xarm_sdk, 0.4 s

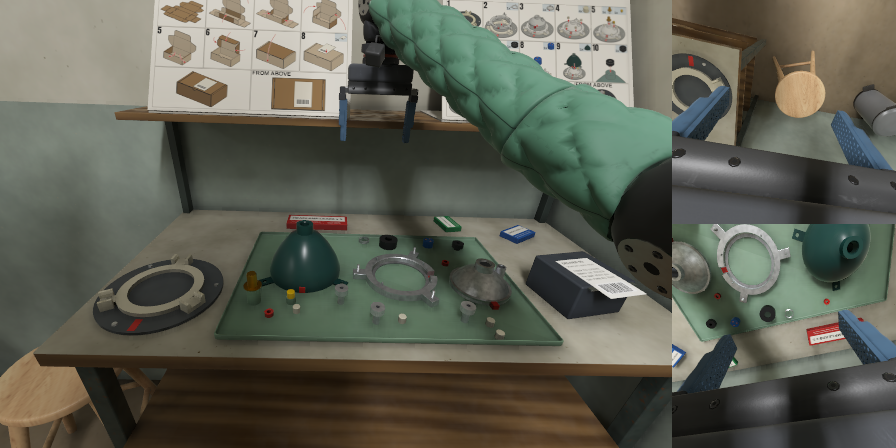R 862 -207 293, 0 0 -100, 0 100 0, 110. L 572 439 296, 0 0 -100, 0 100 0, 110. Base. Camera 251 -135 401, 90 -1 -44, 1 -100 3
right.set_servo_cartesian([862.3, -206.9, 292.7, -179.8, -0.1, -180.0])
right.set_gripper_position(850)
left.set_servo_cartesian([571.6, 438.8, 295.9, -179.9, -0.1, 179.9])
left.set_gripper_position(850)
base.move(0.0, 0.0, 0.0)

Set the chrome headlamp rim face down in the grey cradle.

right.set_servo_cartesian([862.4, -206.4, 292.8, -179.8, -0.1, -180.0])
left.set_servo_cartesian([571.6, 439.5, 295.6, -180.0, -0.1, 179.9])
base.move(-3.6, 62.2, -0.1)
